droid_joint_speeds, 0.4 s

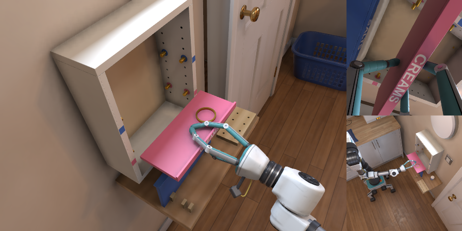R joints -10 -6 12 96 -55 18 51, 614 -277 220, 99 3 11, -11 0 99, 3, tips 0 -16 198, 4 3 199, -2 3 200. Torso joints 434. Base. Camera 326 82 759, 49 -49 -72, -77 -62 -10

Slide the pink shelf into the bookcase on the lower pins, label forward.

[0.04, 0.00, -0.01, -0.04, 0.02, -0.02, 0.02, 0.70, 0.000, 0.000, 0.000, 0.000, 0.000, 0.000, 0.000, 0.000, 0.000, 0.000, 0.000, 0.000, 0.000]
